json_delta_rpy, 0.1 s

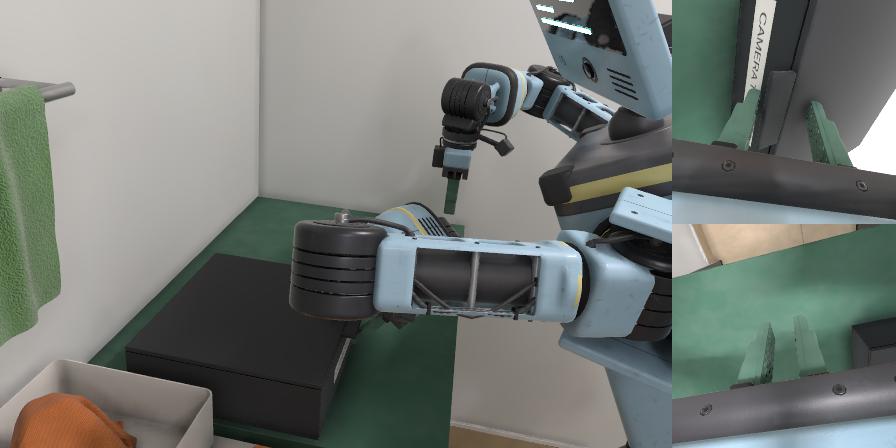R 409 -126 215, 0 1 -100, -31 95 0, 20. L 452 196 94, 60 20 -77, 73 24 63, 44. Base. Camera 74 925 629, 45 -80 -40, -86 -51 6

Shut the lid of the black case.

{"left": {"position": {"x": 0.6, "y": 0.3, "z": -1.5}, "grip": 0.39}}
